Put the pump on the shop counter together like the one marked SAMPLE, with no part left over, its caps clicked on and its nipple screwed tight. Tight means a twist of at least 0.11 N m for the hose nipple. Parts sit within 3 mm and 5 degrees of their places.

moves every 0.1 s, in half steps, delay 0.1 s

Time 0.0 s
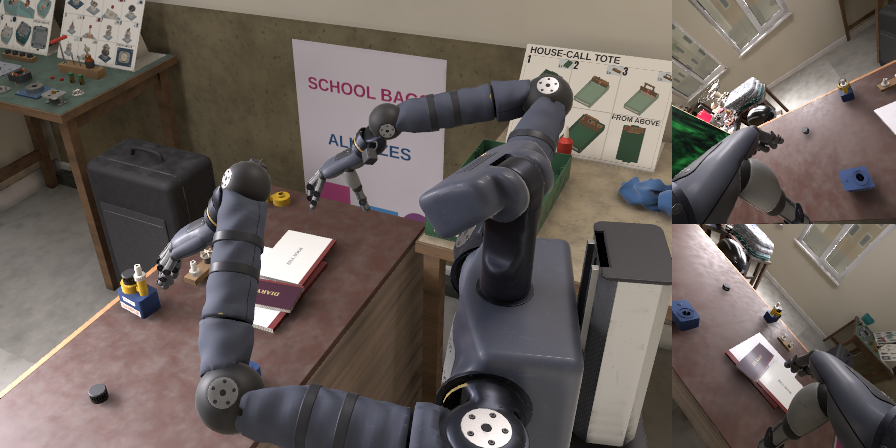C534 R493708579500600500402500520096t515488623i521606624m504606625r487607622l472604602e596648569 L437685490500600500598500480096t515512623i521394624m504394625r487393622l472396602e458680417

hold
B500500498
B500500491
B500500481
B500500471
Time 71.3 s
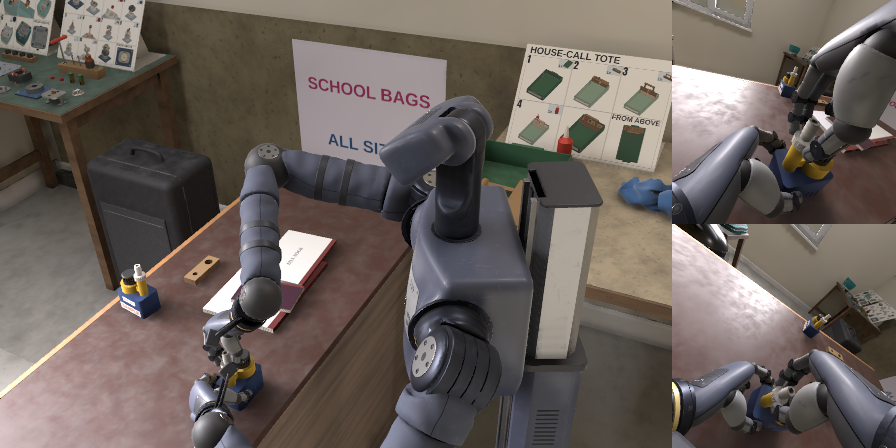C534 R437744501500600500418500557022t515528624i524565625m506565625r490543556l478541551e460673563 L437763502541557571587500450051t516488624i524422625m506422625r490457556l478458551e492749397

R501500501500422500500t500497500i500504500m500504500
R501500501500402500500t500495500i500505500m500505500r500498503l501498502e530488587
R501500501499392499500m500504500r500498506l500498505
R501500501499392499500r500498506l500498505e544496593
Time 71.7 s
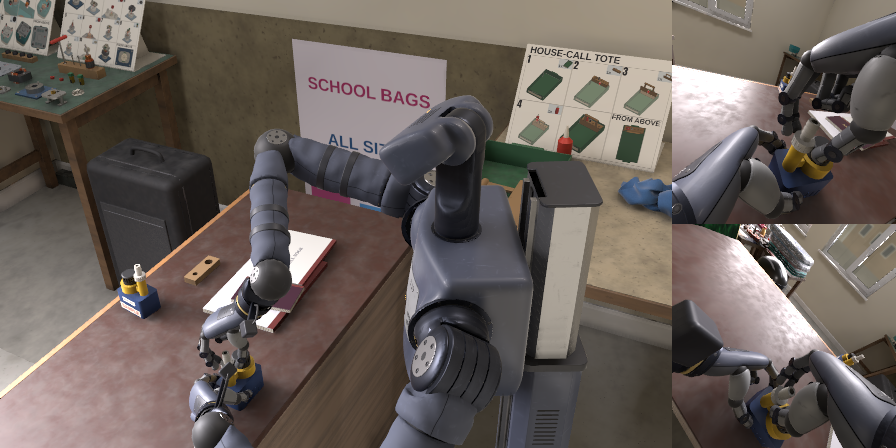C534 R437744501500600501400500495032t515523624i524570625m506570625r490541559l479540553e466671579 L437763502541557571587500450051t516488624i524422625m506422625r490457556l478458551e492749397

R501500501500398500500i500501501r500500502
R500498500500404500500r500500502e536482554
R500498500499414499500r500500502l501500502e527472532
R497498500497430500500r500499503
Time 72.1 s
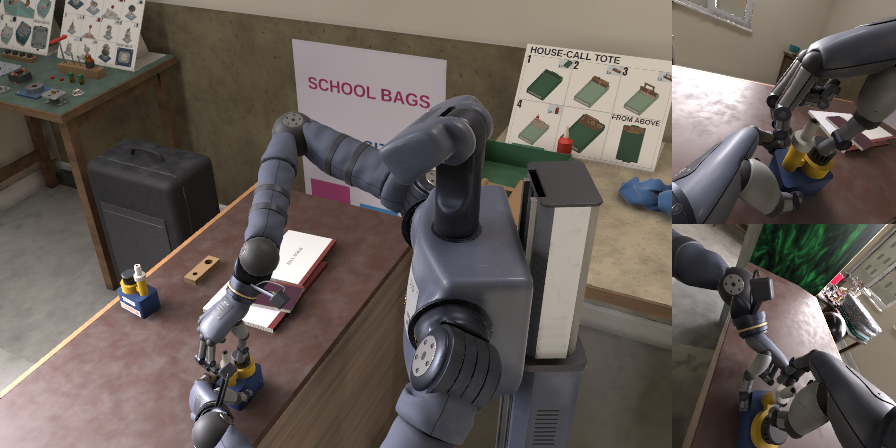C534 R437745501500600502427501432034t515522624i524571626m506571625r490540563l478539557e473668591 L437763502541557571587500450051t516488624i524422625m506422625r490457556l478458551e492749397

R497500500497440500500r500500502
R499500501499444499500r500500502l500500502e504496504
R497500500499442499500
R497500500497440500500
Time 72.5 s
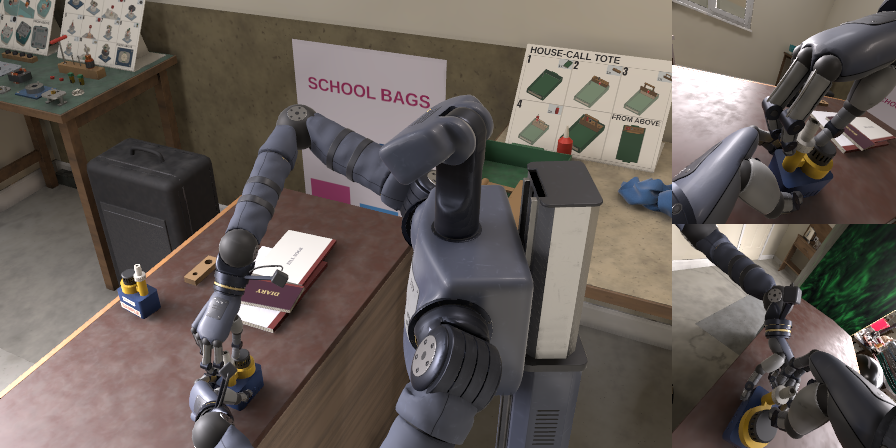C534 R437744501500600501462501407034t515522624i524571626m506571625r490540566l479539559e474668592 L437763502541557571587500450051t516488624i524422625m506422625r490457556l478458551e492749397

R500500500499440501500e489556503
R500500500500436500500
R501500499500420500500 Lt500483498i500507500
R500500500500404500500e468550458
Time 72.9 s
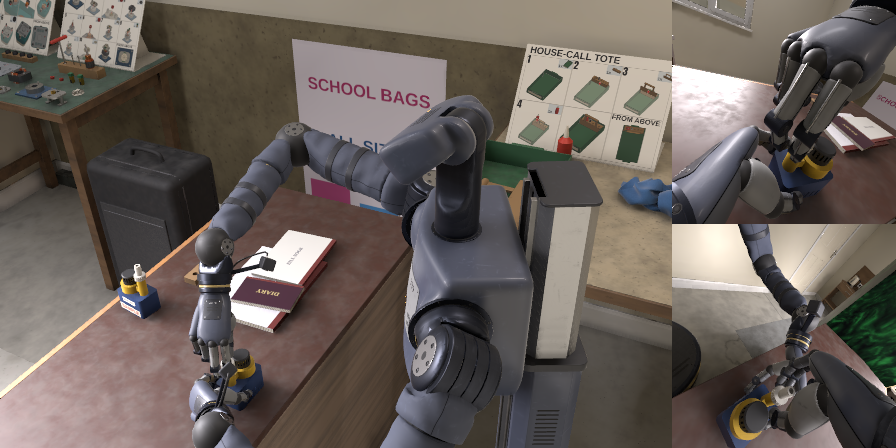C534 R437744501500600501511501401034t515522624i524571626m506571625r490540566l479539560e471681591 L437763502541557571587500450051t516488624i524422625m506422625r490457556l478458551e492749397

R500500500500394500500
R499500499500392500500e456524416
R500502497500392500500
R499500499500390500500e464508402
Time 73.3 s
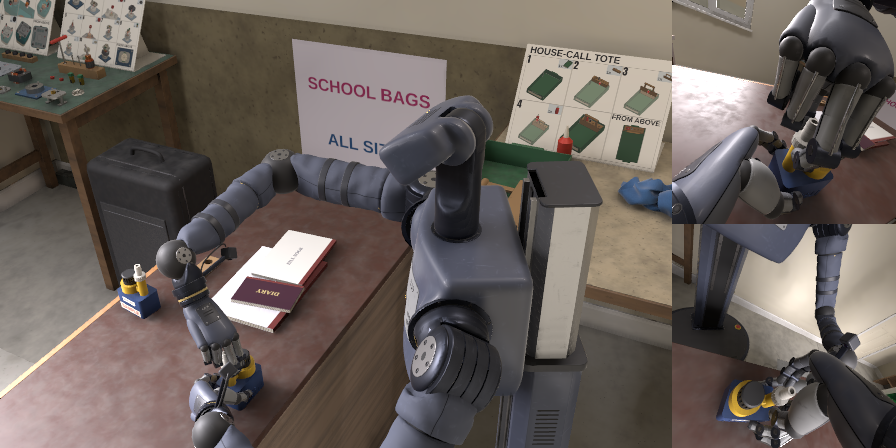C534 R437744501500600499577500436034t515522624i524571626m506571625r490540566l479539560e462687576 L437763502541557571587500450051t516488624i524422626m506422625r490457556l478458551e492749397

R500500500503390500500
R500500500504396501500t500503501i500495500m501497501e478492407
R499500499503416503500t500511501i500488500m501489501
R497500500501440501500t500512500i500494500m500489500
